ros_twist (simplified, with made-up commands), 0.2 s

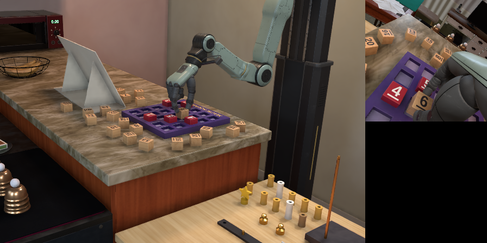R 606 19 68, 0 9 -100, 100 -1 0, 17, tips 20 32 149, 20 83 150, 8 54 78, -13 51 69. Base. Camera 1623 1278 585, -59 -73 -33, -78 62 4

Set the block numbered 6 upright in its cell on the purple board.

twist: {linear: {x: 0.001, y: 0.000, z: -0.019}, angular: {x: 0.00, y: 0.00, z: 0.00}}
gripper: {position: 0.002}
thumb: {thumb_x: 0.000, thumb_y: 0.000, thumb_z: 0.000}
index: {index_x: 0.000, index_y: 0.000, index_z: 0.000}
middle: {middle_x: 0.000, middle_y: 0.000, middle_z: 0.000}
ring: {ring_x: 0.000, ring_y: 0.000, ring_z: 0.000}
cmd_vel: {linear: {x: 0.000, y: 0.000}, angular: {z: 0.00}}
